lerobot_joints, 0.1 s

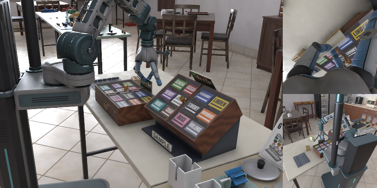R joints 60 -100 30 103 -1 47 -155, 447 115 137, 0 1 -100, -96 -27 0, 0, tips 0 -7 156, 125 0 137, 0 10 156, -126 0 137. Torso joints 584. Base. Camera 173 -1215 594, 17 91 -37, 98 -18 1
{"j1.pos": 59.9, "j2.pos": -99.8, "j3.pos": 29.8, "j4.pos": 102.6, "j5.pos": -0.8, "j6.pos": 47.2, "j7.pos": -155.3, "grip.pos": 0, "thumb_x.pos": 0.0, "thumb_y.pos": -6.7, "thumb_z.pos": 156.4, "index_x.pos": 125.5, "index_y.pos": 0.0, "index_z.pos": 136.7, "middle_x.pos": 0.0, "middle_y.pos": 10.0, "middle_z.pos": 156.3, "ring_x.pos": -125.6, "ring_y.pos": 0.0, "ring_z.pos": 136.6, "t1.pos": 583.8, "forward.pos": 0.0, "left.pos": 0.0, "turn_left.pos": 0.0}

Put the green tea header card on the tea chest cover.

{"j1.pos": 59.9, "j2.pos": -99.8, "j3.pos": 30.2, "j4.pos": 102.8, "j5.pos": -0.7, "j6.pos": 46.5, "j7.pos": -155.4, "grip.pos": 0, "thumb_x.pos": 0.0, "thumb_y.pos": 9.8, "thumb_z.pos": 145.7, "index_x.pos": 125.8, "index_y.pos": 0.0, "index_z.pos": 136.5, "middle_x.pos": 0.0, "middle_y.pos": -16.1, "middle_z.pos": 138.0, "ring_x.pos": -125.9, "ring_y.pos": 0.0, "ring_z.pos": 136.4, "t1.pos": 583.8, "forward.pos": 0.0, "left.pos": 0.0, "turn_left.pos": 0.0}
